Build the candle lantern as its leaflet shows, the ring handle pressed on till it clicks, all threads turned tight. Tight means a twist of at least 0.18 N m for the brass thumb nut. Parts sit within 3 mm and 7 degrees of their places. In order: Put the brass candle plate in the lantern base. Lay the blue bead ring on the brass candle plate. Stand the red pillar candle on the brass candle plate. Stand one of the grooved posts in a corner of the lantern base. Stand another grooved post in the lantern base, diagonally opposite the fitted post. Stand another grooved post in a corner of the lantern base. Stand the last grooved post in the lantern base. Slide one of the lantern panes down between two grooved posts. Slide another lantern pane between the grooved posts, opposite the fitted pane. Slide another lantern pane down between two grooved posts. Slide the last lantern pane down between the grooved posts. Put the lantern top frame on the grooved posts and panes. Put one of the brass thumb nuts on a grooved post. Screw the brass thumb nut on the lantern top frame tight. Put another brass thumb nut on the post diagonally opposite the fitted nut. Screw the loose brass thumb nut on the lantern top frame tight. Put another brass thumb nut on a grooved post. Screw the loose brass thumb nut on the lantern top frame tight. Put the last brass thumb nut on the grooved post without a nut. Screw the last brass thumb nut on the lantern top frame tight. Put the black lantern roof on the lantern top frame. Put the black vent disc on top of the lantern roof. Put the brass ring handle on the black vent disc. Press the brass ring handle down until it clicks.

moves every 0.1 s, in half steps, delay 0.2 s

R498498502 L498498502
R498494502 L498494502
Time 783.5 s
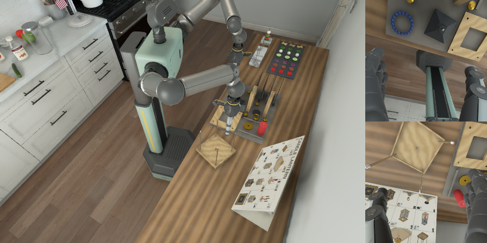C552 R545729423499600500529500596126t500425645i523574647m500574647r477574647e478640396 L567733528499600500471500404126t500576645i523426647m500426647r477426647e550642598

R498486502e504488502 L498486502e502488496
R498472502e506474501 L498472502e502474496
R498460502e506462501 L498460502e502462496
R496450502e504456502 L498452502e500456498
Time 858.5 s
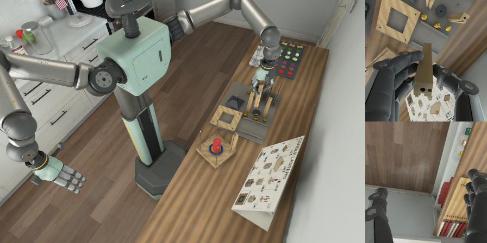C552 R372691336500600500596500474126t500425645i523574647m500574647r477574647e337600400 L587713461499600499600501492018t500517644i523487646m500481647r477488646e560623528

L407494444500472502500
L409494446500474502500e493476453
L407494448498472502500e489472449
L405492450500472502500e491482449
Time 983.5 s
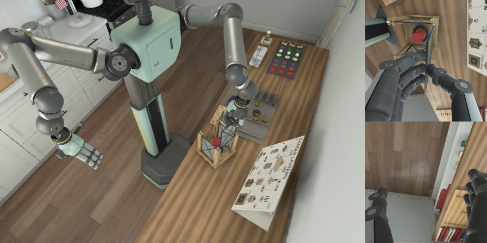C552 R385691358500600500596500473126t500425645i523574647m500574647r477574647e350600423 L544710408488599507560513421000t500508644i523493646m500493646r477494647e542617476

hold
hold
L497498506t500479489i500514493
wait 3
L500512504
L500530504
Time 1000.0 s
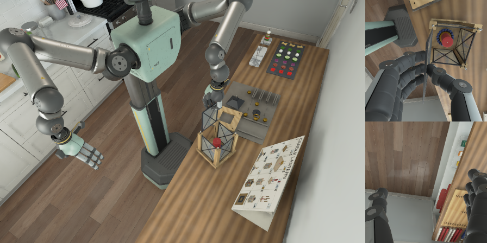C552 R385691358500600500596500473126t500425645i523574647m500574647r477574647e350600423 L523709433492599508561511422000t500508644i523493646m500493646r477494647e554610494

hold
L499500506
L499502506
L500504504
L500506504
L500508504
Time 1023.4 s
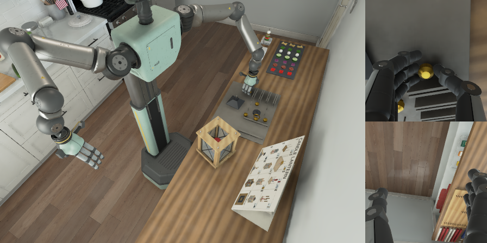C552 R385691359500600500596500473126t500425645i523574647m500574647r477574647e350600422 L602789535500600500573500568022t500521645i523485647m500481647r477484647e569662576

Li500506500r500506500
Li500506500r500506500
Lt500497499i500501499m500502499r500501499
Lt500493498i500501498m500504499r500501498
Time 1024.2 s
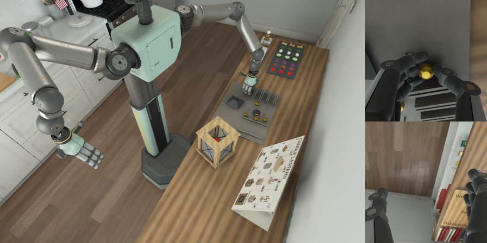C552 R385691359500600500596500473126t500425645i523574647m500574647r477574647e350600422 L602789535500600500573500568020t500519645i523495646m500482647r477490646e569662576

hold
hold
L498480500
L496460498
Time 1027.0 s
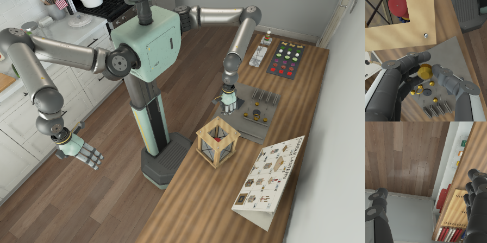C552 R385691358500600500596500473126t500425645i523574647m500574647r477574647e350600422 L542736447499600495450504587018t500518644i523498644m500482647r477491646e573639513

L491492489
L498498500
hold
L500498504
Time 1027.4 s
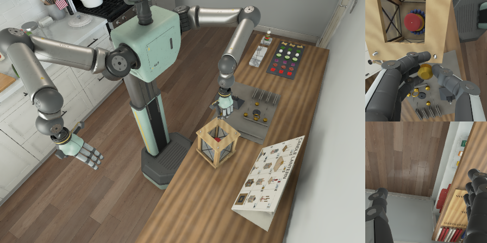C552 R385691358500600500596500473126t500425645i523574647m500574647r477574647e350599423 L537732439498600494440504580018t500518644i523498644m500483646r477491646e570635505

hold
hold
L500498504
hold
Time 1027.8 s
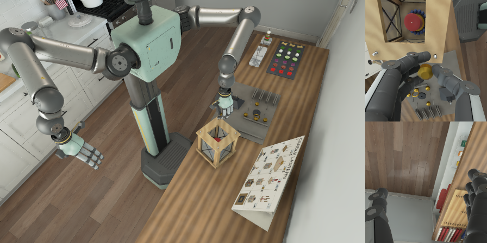C552 R385691358500600500596500473126t500425645i523574647m500574647r477574647e350600422 L537732439498600494440504580018t500518644i523498644m500483646r477491646e570635505

hold
L489504509
L478512514
L476518514
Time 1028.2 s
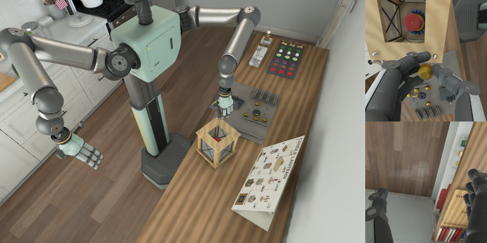C552 R385691358500600500596500473126t500425645i523574647m500574647r477574647e350600422 L537732439498600494440504580018t500518644i523498644m500483646r477491646e570635505

L481520510
L489518507
L496516504t500494499i500499501r500505499
L500514502t500496499m500507498r500504499
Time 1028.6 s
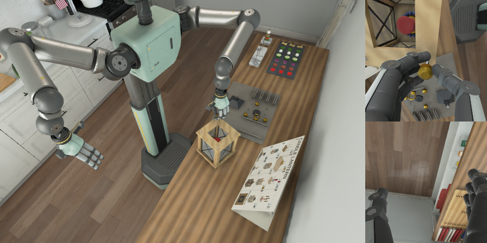C552 R385691358500600500596500473126t500425645i523574647m500574647r477574647e350600422 L532737441498600494440504580018t500518644i523498644m500483646r477491646e570638504

L500512504
Lt500495498m500506498
hold
hold
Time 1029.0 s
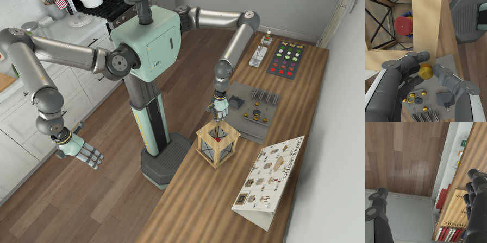C552 R385691358500600500596500473126t500425645i523574647m500574647r477574647e350600422 L532740441498600494440504580018t500519645i523497645m500483646r477491647e570640503

L500502504
L500504502
L502504502
L502502504500508498500
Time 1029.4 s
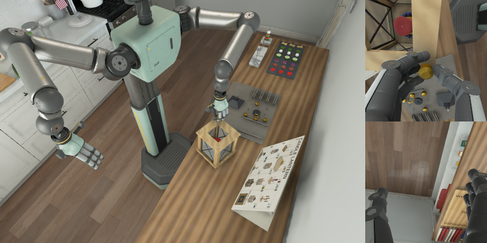C552 R385691358500600500596500473126t500425645i523574647m500574647r477574647e350600422 L532740441498600494440504580018t500519645i523497645m500483646r477491647e570641503

L501502508500548498500
L501500510502592500500t500492498m500506498e496480498
L503500510502616500500i500501500m500507498e493474493
L503500510500620500500t500491497e491472491
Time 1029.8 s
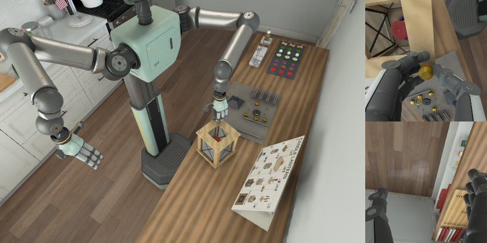C552 R385691358500600500596500473126t500425645i523574647m500574647r477574647e350600422 L532740442498600495461504592018t500519645i523497645m500483646r477492646e570640503

L505500509500620500500r500504498e489470489
L507500509500622500500
L507500507500620498500
L508500505502622498500e480470476
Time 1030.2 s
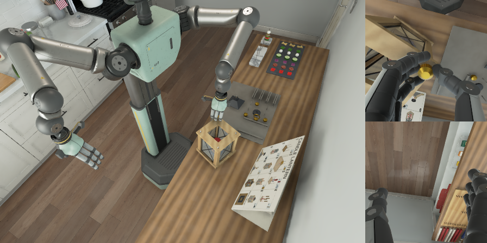C552 R385691359500600500596500473126t500425645i523574647m500574647r477574647e350600422 L532740443494600499546503589018t500518645i523497645m500483646r477492646e568634502

L510500503502618498500e477466473
L510500501502618500500e476468475
L508500499500620500500e473468473
L508500499500622500500
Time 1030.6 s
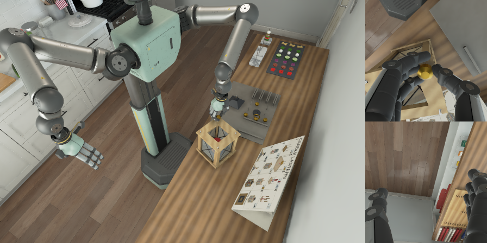C552 R385691358500600500596500473126t500425645i523574647m500574647r477574647e350600422 L533741444496600504598503521018t500518644i523498645m500482647r477491646e565628498

L506500497500622498500
L505500494500620498500t500493498m500509497
L505500494500620498500e482488482
L503498494500618498500
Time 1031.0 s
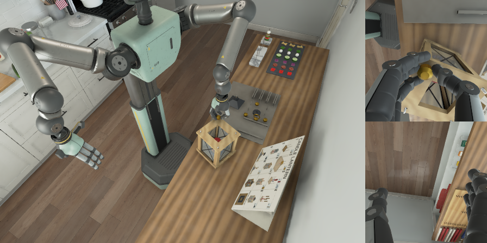C552 R385691359500600500596500473126t500425645i523574647m500574647r477574647e350600422 L535741444501600506577503437018t500518644i523498645m500482647r477491646e559621493

L501500494500620498500e493498491
L499500494502622500500
L498500496502622500500e492492495
L496500496500622498500e498496500
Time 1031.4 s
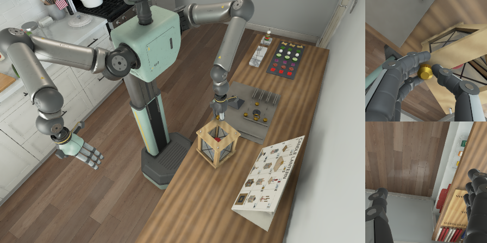C552 R385691358500600500596500473126t500425645i523574647m500574647r477574647e350600422 L535741442505600504501503400017t500518645i523498645m500482647r477491646e557619490

L496498498500620498500
L494500497500620500500
L494500499500620500500
L494500501500622500500e482472496
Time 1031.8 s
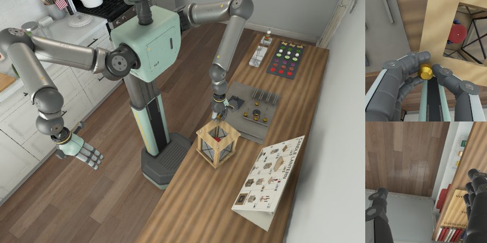C552 R385691358500600500596500473126t500425645i523574647m500574647r477574647e350600422 L534741441506600499423504436017t500518645i523498645m500483646r477491646e555617490

L494500503500618500500
L496500504500610500500t500495498m500506498r500503499
L498500504500576500500t500498500m500502500r500501500
L500498502500532500500t500501500m500499500r500499500e502502502
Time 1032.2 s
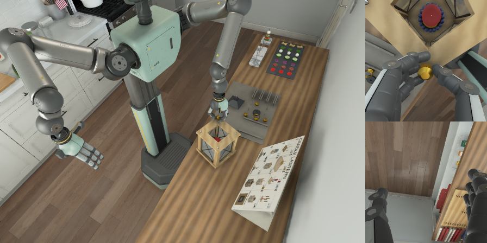C552 R385691358500600500596500473126t500425645i523574647m500574647r477574647e350600422 L533741441502600495404504529017t500518645i523498645m500483646r477491646e551610490

L500500502500510500500i500499500
Li500498500m500499500r500498500
Lt500500499m500498500r500498500
Lt500502499i500496500m500496500r500496500
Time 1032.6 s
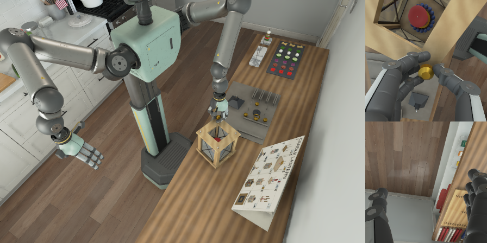C552 R385691359500600500596500473126t500425645i523574647m500574647r477574647e350600422 L533741441501600494410504543020t500520645i523497645m500482646r477491646e552611490

Lt500506500i500491501m500494500r500490500
Lt500506500i500487501m500496500r500487500
Lt500504500i500486501m500499500r500490500
L500498504500498500500t500501500i500490501m500501500r500496501
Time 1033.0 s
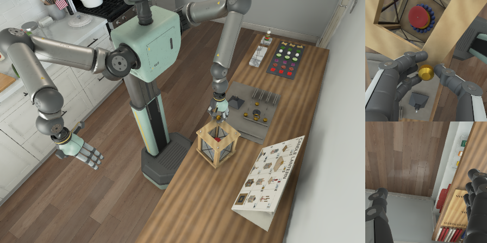C552 R385691358500600500596500473126t500425645i523574647m500574647r477574647e350600422 L533741441502600494410504543028t500523645i523492645m500478647r477485646e552611490

L500498504500494500500t500498500m500502500
L502498502500466500500t500497500e521522508
L502500502498424500500r500501500e542552517
L506500503498394502500i500499500e542558517
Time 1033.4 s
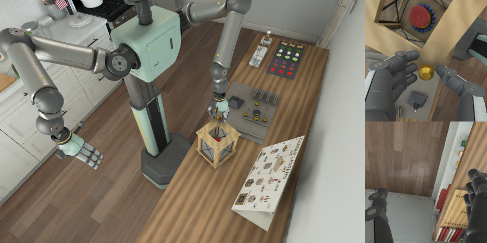C552 R385691358500600500596500473126t500425645i523574647m500574647r477574647e350600423 L533741441502600495406504533028t500524645i523480647m500478647r477478647e553612491

L508498503500384502500
L508498503502382502500
L504500504500384502500
L503498506500384504500
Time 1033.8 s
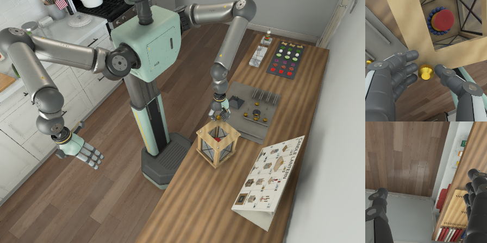C552 R385691359500600500596500473126t500425645i523574647m500574647r477574647e350600422 L534741441504600497407503463026t500523645i523479647m500479647r477478647e559620493

L505498509498384504500
L505498511498384504500e515528512
L505500513498384504500e515524514
L501500512498382504500e514524516
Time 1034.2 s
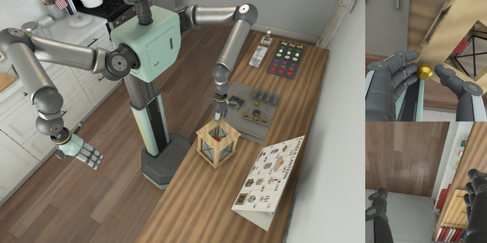C552 R385691358500600500596500473126t500425645i523574647m500574647r477574647e350600423 L535741441503600500468501405026t500523645i523479647m500479647r477479647e563627495

L499498510496382502500e514526516
L495498510498382502500e509520509
L495498510498382500500e507514507
L495500510498384500500e506520505
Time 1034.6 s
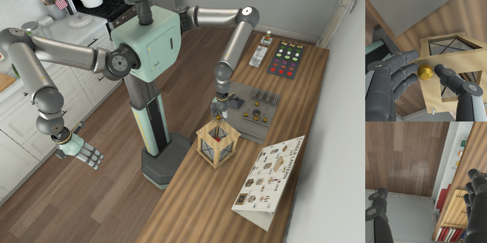C552 R385691358500600500596500473126t500425645i523574647m500574647r477574647e350600423 L535741443500600500553500415026t500523645i523479647m500479647r477479647e567633499

L493500507498382500500e508526505
L493498505500384502500e506524503
L491500505500382502500e498502496
L492500503498384500500e497498494
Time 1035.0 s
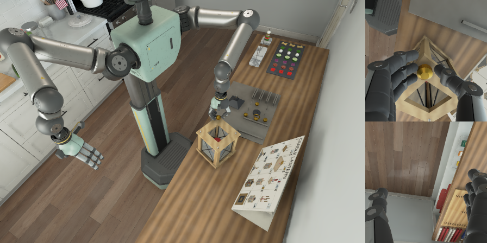C552 R385691358500600500596500473126t500425645i523574647m500574647r477574647e350600422 L534741444501600500599499486026t500523645i523479647m500479647r477479647e568637501

L492498501498382500500e497508494
L492498499500382500500e499506494
L494500499500382502500e493494489
L496498498498384500500t500497500i500503500m500503500r500504500e495494491
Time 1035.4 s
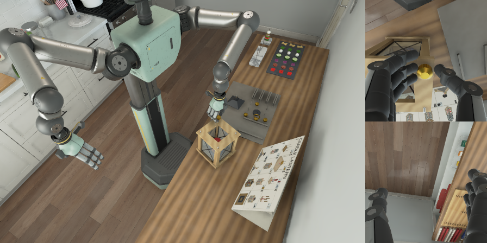C552 R385691358500600500596500473126t500425645i523574647m500574647r477574647e350600423 L532741444501600500567499574026t500523645i523479647m500479647r477479647e568638500

L496498496498382500500t500495500i500505500m500505500r500506500
L498498496498384500500m500502500e495500491
L500500496498384502500t500495500i500505500m500499500r500506500e493494491
L500498498498410500500t500495500i500505500r500506500
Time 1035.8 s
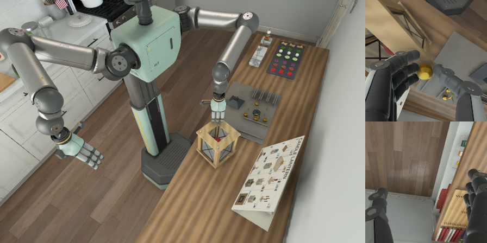C552 R385691358500600500596500473126t500425645i523574647m500574647r477574647e350600422 L531741443500600500497500600021t500520645i523482647m500481647r477482647e568639499

L500498500500456500500t500501500i500505500r500506500
L500498502500488500500t500501500i500505500r500506500
Li500505500r500501500
Li500505500r500500499
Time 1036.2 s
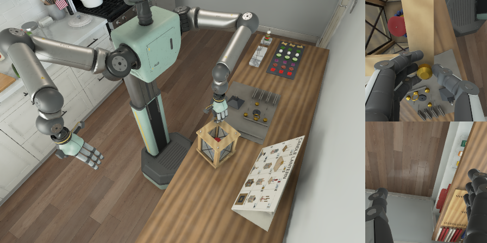C552 R385691358500600500596500473126t500425645i523574647m500574647r477574647e350600423 L532741442500600500447500585022t500519645i523487647m500479647r477487647e567639498

L500498504500504500500i500505500
L500498504500508500500t500499500i500503500m500501500r500503499
L500498504498510500500t500495498i500501499m500502499r500505499
L500500504498512500500t500494498m500503499
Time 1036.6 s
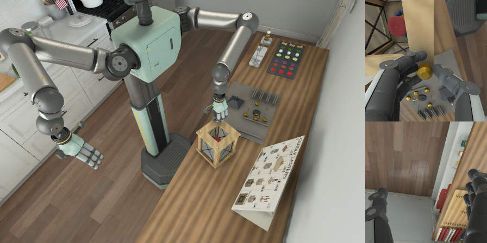C552 R385691358500600500596500473126t500425645i523574647m500574647r477574647e350600423 L532741442501600500450500586023t500519645i523493647m500479647r477488647e567639498

L499500506500536500500i500500499
L499498508502576500500t500494498i500501499m500503499r500504498
L499498510502606500500t500494498m500504499r500504498e494476495
L501498510500616500500t500493498i500502500m500505499r500504499e492468497
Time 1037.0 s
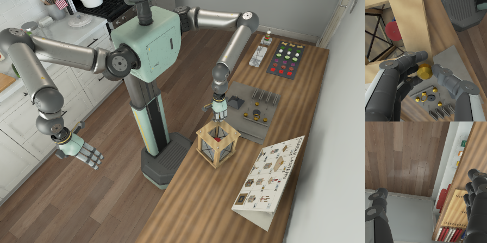C552 R385691358500600500596500473126t500425645i523574647m500574647r477574647e350600423 L532741442501600500469500595020t500517645i523494646m500480646r477490647e567638499

L503498508500618500500i500502500r500505499e492470497
L503496508500618500500t500492497i500502499m500506498r500505498e492474497
L505498507500616500500t500491497i500502499r500506498e492474497
L507498507502618498500
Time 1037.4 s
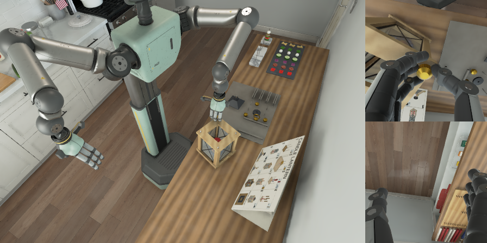C552 R385691358500600500596500473126t500425645i523574647m500574647r477574647e350600423 L532741444500600500560500580018t500517645i523496645m500481646r477491647e566631498

L508498505502618498500i500501500m500506499
L506498503500620500500e487474493
L506498501500620500500
L506498501500618498500
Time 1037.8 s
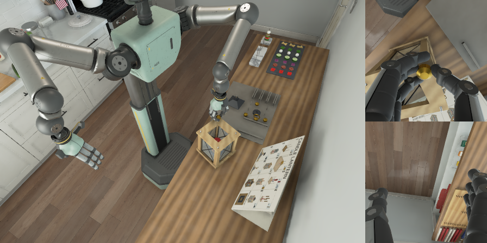C552 R385691358500600500596500473126t500425645i523574647m500574647r477574647e350600423 L534741444500600500600500505018t500516645i523497645m500481647r477491647e564626497

L506498499502618498500e480472484
L504498498502618498500
L504498496500618500500t500492497
L502498496500618500500t500491497e478474484
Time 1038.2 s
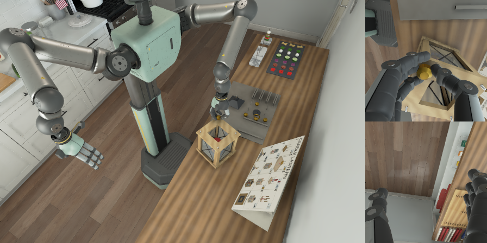C552 R385691358500600500596500473126t500425645i523574647m500574647r477574647e350600423 L535741443500600500576500435018t500516645i523497645m500481647r477491647e561621496

L502498496500620498500m500507498e489492489
L500498496500618498500e504510498
L498498496500618500500e510520501
L496498498500618500500
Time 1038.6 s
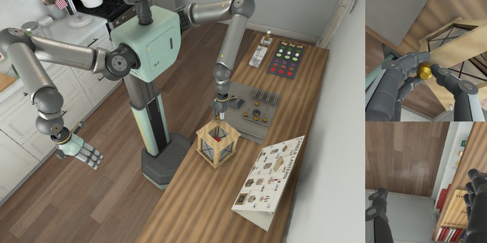C552 R385691358500600500596500473126t500425645i523574647m500574647r477574647e350600423 L535741442500600500498500400017t500516645i523497645m500481647r477491647e558617493

L496498498500616498500e493500491
L494498499500616498500e493500491
L492498499500618500500e497502494
L494498501500618500500e496498496
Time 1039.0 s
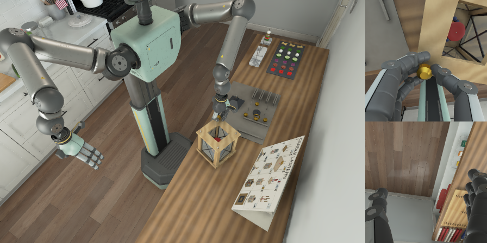C552 R385691359500600500596500473126t500425645i523574647m500574647r477574647e350600422 L534741441500600500422500438017t500516645i523497645m500481647r477491647e558619492

L494498503500620500500
L494498503500620498500
L494498503500594498500t500496498m500503499r500503499
L498498504500550500500t500499500m500499500r500499500
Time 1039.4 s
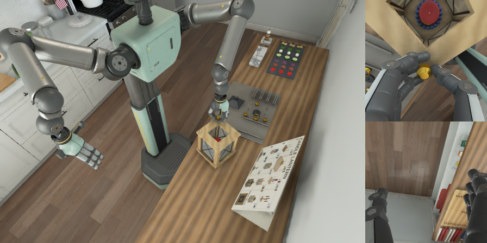C552 R385691359500600500596500473126t500425645i523574647m500574647r477574647e350600422 L533741441500600500402500520017t500516645i523497645m500481647r477491647e557618491

L498498502500518500500t500501500i500499500
Lm500499500r500499500
Lt500501500i500498500m500499500r500499500
Lt500501500i500498500m500499500r500498500
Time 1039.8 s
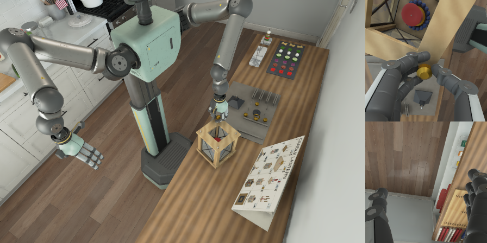C552 R385691358500600500596500473126t500425645i523574647m500574647r477574647e350600422 L532741441501600500414500552020t500518645i523497645m500479647r477490647e554615490

Lt500505500i500494501m500495500r500494500
Lt500508499i500487501m500494499r500488499
Lt500506500i500486502m500496500r500487499
Lt500502500i500488501m500499500r500489499
Lm500502500r500497500
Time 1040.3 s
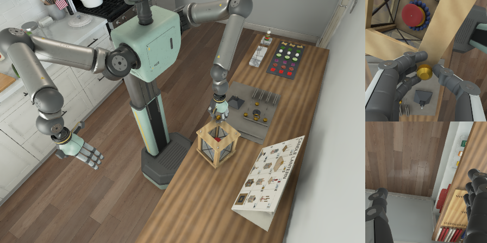C552 R385691358500600500596500473126t500425645i523574647m500574647r477574647e350600422 L532741441501600500414501552027t500521645i523491645m500476647r477485647e554615490

L502500504500496500500m500503500r500502500
L502500502500478502500m500503500
L504498500498436502500m500503500
L506498501498400500500
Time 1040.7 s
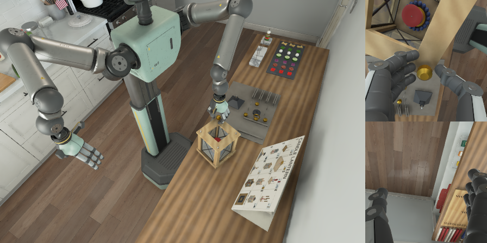C552 R385691358500600500596500473126t500425645i523574647m500574647r477574647e350600423 L532741441501600500414501551030t500523645i523480646m500476647r477476646e554615490

L508498503498384500500
L508498503500380500500m500501500
L508500505500380500500e517530508
L506500505498380500500e519528512
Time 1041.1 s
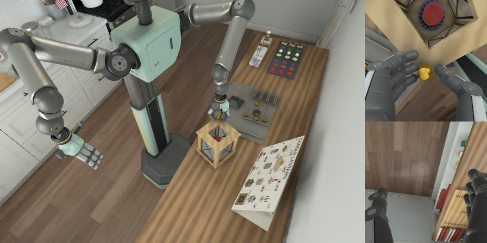C552 R385691358500600500596500473126t500425645i523574647m500574647r477574647e350600423 L534741441500600500402500478027t500523645i523479646m500478647r477479646e560621493

L505498507498380500500
L505498511498382502500e517526514
L503500510498380502500
L501500512500378500500
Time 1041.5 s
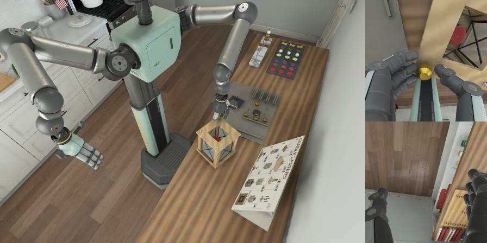C552 R385691358500600500596500473126t500425645i523574647m500574647r477574647e350600423 L535741441500600500446500416027t500523645i523479646m500479647r477479646e563626496

L501498512500380500500
L499498510498382500500e511522511
L495500510498382500500
L493498509498380500500
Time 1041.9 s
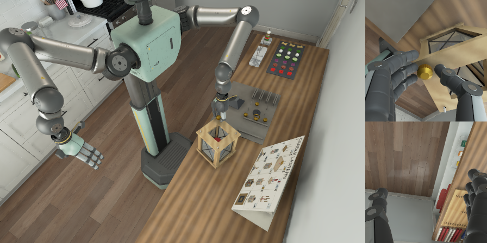C552 R385691359500600500596500473126t500425645i523574647m500574647r477574647e350600423 L536741443500600500532500405027t500523645i523479646m500479647r477479646e566632499

L493498509500380502500
L493500507500380502500e506526503
L493500505500380500500e500512496
L492498503498382500500e495498491
